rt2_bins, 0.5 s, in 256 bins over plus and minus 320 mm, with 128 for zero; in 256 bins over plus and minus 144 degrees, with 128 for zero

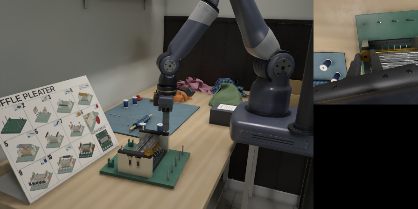R 380 218 116, 0 0 -100, -32 95 0, 24. Base. Camera 5 1119 510, 40 -87 -31, -91 -42 2

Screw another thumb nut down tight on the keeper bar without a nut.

0 128 128 124 128 128 128 253 128 128 128
